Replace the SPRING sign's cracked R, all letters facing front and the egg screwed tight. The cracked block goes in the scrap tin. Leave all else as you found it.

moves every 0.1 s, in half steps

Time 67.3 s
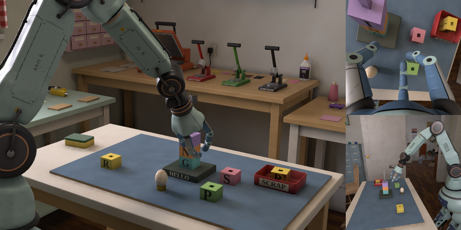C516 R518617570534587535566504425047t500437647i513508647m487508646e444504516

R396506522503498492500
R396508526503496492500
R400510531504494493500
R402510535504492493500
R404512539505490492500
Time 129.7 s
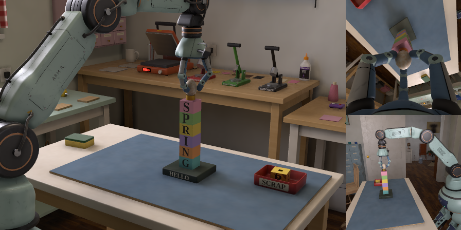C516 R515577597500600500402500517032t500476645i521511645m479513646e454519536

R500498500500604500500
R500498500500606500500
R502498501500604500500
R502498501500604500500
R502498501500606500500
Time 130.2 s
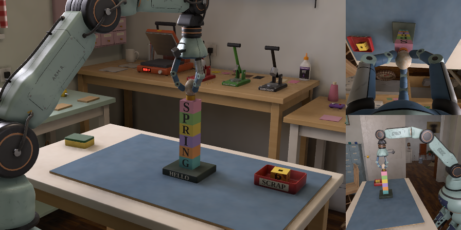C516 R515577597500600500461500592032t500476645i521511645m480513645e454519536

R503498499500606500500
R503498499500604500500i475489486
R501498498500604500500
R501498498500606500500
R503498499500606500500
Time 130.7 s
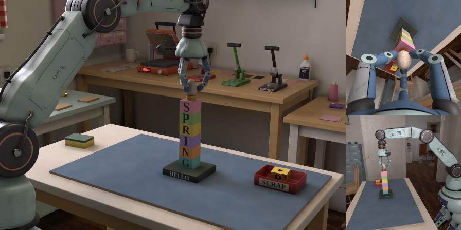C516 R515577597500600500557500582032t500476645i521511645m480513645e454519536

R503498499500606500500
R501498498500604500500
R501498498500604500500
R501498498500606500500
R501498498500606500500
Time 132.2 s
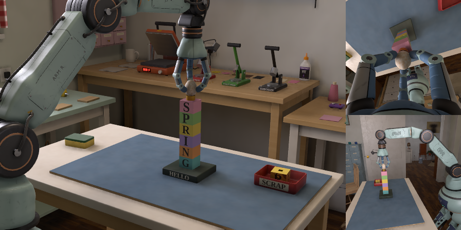C516 R516577597500600500506500400031t500476645i520511645m479512645e454519536

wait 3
R498496499
hold
hold
Rt500508496i487495494m513493494
Rt500499500i499500500m501500500
Rt500498500i502501500m498501500
Rt500497500i502502500m498501500
hold
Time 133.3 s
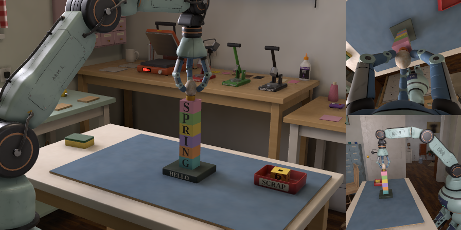C516 R515577597500600500506500400037t500473645i522513646m477513646e454519536

Rm499501500
R500500500500476500500t500501500
R500500500500434500500t500501500
R500500500500406500500t500499500i502501500m499501500
R500500500500396500500t500498501i503501501m498501501
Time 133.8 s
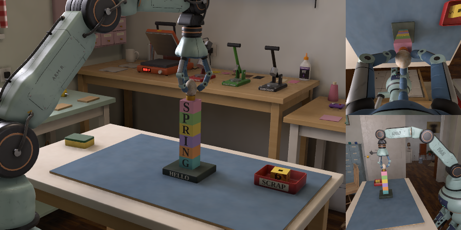C516 R515577597500600500547500412039t500473645i523514645m476514646e454519536

R500500500500396500500t500498501
R500500500500396500500t500498501i502501501
R500500500500420500500t500498501i502501500m499501500
R500500500500462500500
hold
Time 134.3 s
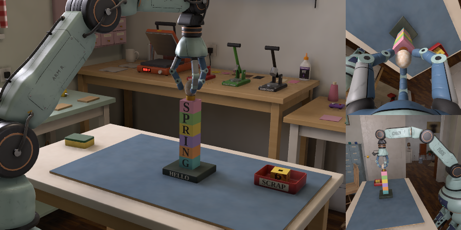C516 R515577597500600500595500469045t500470647i526515646m474515647e454519536

hold
hold
hold
R502502501
hold
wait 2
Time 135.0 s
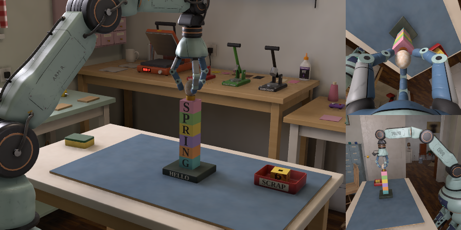C516 R516577597500600500595500469046t500469647i527516646m474516647e455519536

Rt500511500i491494500m509494500
Rt500506498i494497498m506496498
Rt500504500i498499500m503498500
Rt500505498i497498499m504498498
Rt500513496i486492495m514492494
Rt500521491i477487488m524486487
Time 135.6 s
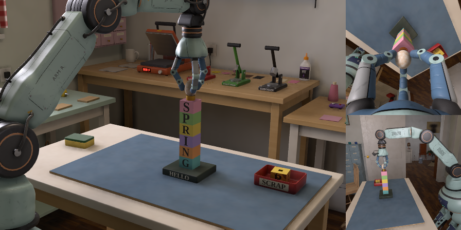C516 R515577597500600500595500469033t500475647i521512646m479513646e455519536

R500500500500524500500t500523489i475485485m526485484
R500500500500568500500m525485485
R500498500500598500500
R501498498500606500500
R501498498500584500500
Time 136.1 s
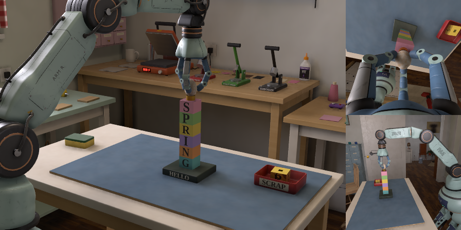C516 R515577597500600500557500418031t500476646i521512645m480512646e454519536

R500498500500538500500
hold
hold
R500498500500500500500
hold
R501498498500524500500
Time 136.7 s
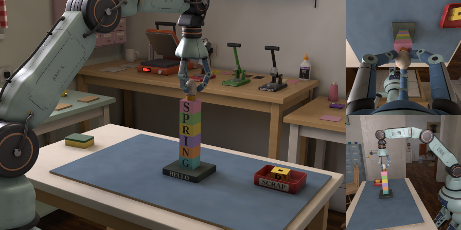C516 R515577597500600500540500408031t500477646i521512645m480512646e454519536

R501498498500568500500
R500498500500598500500
R500498500500606500500
R500498500500584500500
R500498500500538500500t500521490i475486486m524484486
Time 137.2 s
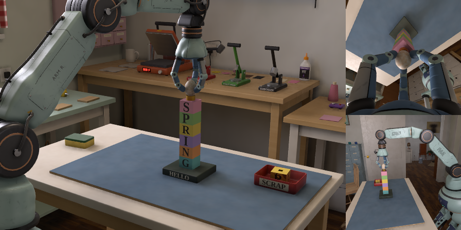C516 R515577597500600500464500407031t500477646i521512645m480512646e454519536

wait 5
R500496500
hold
hold
Rt500511496i487493494m513491494
Rt500499500i499500500m501500500
Rt500498500i502501500m498501500
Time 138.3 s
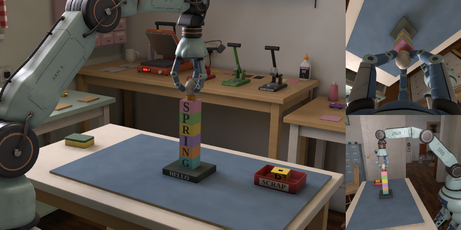C516 R515577597500600500463500407033t500476647i521513646m479513646e454519536

Rt500496500i503502500m497502500
Rt500495500i504502500m496502500
Rt500495500i505502500m496502500
Rt500497500i503501500
hold
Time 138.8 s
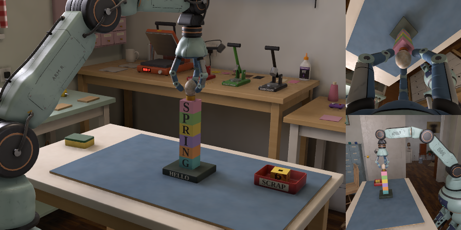C516 R515577597500600500463500407045t500469647i526515646m474515646e454519536

R500502500500476500500
R500500500500434500500i500500501
R500500500500404500500
R500500500500394500500
R500500500500392500500
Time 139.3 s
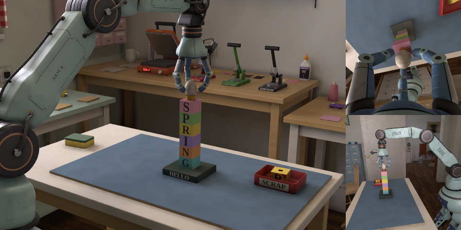C516 R515577597500600500526500403046t500469647i527515647m473516646e454519536

R500500500500394500500
R500500500500394500500
R500500500500394500500
R500500500500418500500
R500500500500460500500
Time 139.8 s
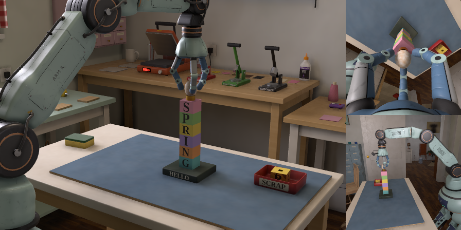C516 R515577597500600500593500464046t500469647i527515647m473516646e454519536

hold
hold
hold
hold
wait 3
Rt500511500i495497500m510494500
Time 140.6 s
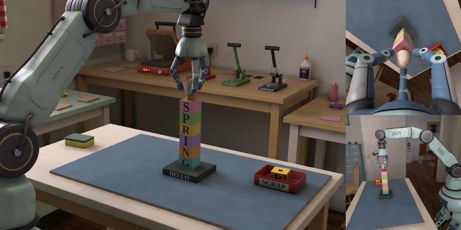C516 R515577597500600500595500468046t500469647i527515647m473516646e454519536

hold
Rt500506500i495497500m504497500
Rt500500499i495497499m500500499
Rt500507497i493496497m507495497
Rt500515494i485491493m518489492
Rt500519492i481489490m522487489
hold
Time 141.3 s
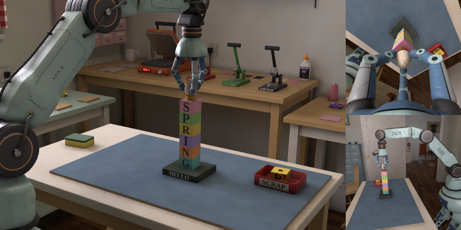C516 R515577597500600500595500468032t500476647i521512647m480512647e454519536

R502500501500524500500
R502500501500568500500
R500500500500598500500t500519492i480490490m521486489
R501500498500606500500t500521491i477488488m524485487
R503500499500584500500t500523489i475487485m526483484
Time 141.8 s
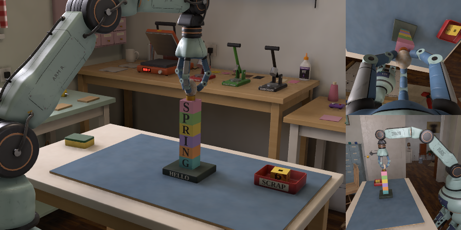C516 R515577597500600500557500418032t500476647i521511646m480512647e455519536

R503500499500540500500i474486484m527482483
Rt500523489
Ri474487485m526482483
hold
R500500500501524498500
